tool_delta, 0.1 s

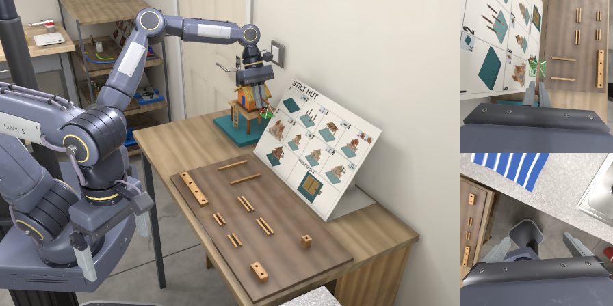R -192 523 517, 0 100 0, -55 0 -83, 110. L 101 621 1277, 19 91 -38, -89 0 -45, 6. Base. Camera 827, 0 54 84, 100 0 0

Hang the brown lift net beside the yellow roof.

R500500500 L460471476500500500494 B500500500
